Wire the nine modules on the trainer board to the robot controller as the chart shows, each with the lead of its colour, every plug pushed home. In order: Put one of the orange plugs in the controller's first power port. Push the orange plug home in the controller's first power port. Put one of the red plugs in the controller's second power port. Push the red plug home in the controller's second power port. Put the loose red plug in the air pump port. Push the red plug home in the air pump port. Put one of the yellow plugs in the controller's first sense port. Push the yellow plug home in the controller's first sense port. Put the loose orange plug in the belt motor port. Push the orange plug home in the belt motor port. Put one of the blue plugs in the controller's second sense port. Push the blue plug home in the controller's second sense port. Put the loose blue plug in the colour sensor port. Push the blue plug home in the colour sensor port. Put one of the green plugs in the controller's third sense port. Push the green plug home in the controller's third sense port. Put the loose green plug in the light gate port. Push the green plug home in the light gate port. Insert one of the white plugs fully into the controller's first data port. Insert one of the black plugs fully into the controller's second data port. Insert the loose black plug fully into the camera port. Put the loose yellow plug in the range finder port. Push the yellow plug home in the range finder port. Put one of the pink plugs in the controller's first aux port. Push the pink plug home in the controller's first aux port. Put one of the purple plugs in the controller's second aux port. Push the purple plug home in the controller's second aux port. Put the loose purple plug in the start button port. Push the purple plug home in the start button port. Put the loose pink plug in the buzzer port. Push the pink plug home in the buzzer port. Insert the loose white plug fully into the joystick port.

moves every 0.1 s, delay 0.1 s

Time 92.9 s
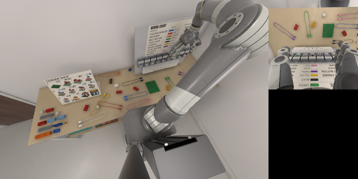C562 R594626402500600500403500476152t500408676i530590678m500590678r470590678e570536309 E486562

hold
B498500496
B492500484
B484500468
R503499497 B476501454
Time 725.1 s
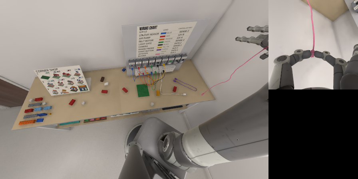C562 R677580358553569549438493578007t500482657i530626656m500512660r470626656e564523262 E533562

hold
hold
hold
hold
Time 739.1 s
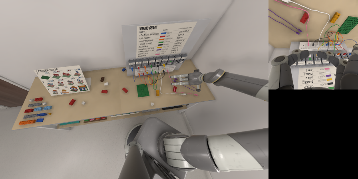C562 R608665365478581554403489477023t500476658i530625657m500522660r470625657e618549249 E533562

R500500500 B526500500
B540500501
B547500502
B547500502
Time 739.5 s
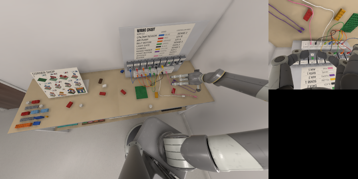C562 R608665365478581554403489477023t500476658i530625657m500522660r470625657e618549249 E533562

B540500502
B527500501
hold
hold
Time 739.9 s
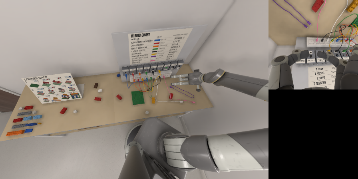C562 R608665365478582553403489477023t500476658i530625657m500522660r470625657e617549248 E533562

hold
hold
hold
hold
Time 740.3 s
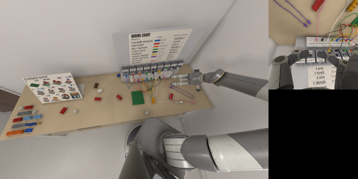C562 R608665365478582554403489477023t500476658i530625657m500522660r470625657e618549249 E533562

hold
hold
hold
hold
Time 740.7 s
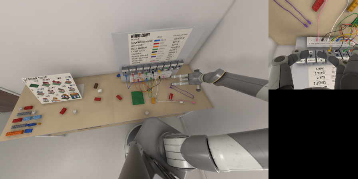C562 R608665365478581554403489477023t500476658i530625657m500522660r470625657e618549249 E533562

R502501501
R505503502501501499500
R507505504501501497500
R509506505501502496500
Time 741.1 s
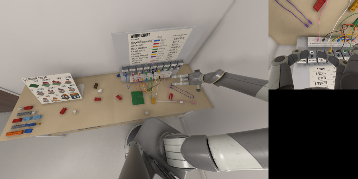C562 R610666366479581554403490477023t500476658i530625657m500522660r470625657e618549249 E533562

R512507507502502496500
R516509508502502495500
R519510509503503494500
R519510511504503493500
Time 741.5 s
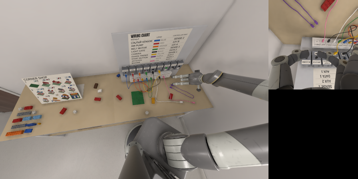C562 R616669369486581557402498480023t500476658i530625657m500522660r470625657e618550253 E533562

R520510511504503492500
R522510512505503491500
R522509514506502491500
R521508515506501491500
